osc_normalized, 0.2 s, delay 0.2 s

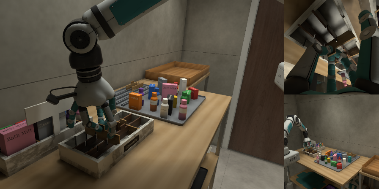R 648 273 82, -6 -19 -98, -16 -97 20, 2, tips 0 -7 144, 89 -29 145, 6 8 147, -6 7 147, -43 -14 147. Base. Camera 377 707 354, 32 -89 -32, -94 -35 5

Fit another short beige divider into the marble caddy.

[-0.001, -0.001, -0.018, -0.010, -0.020, 0.000, 1.00, 0.000, 0.000, 0.000, 0.000, 0.000, 0.000, 0.000, 0.000, 0.000, 0.000, 0.000, 0.000, 0.000, 0.000, 0.000, 0.000, 0.000, 0.000]
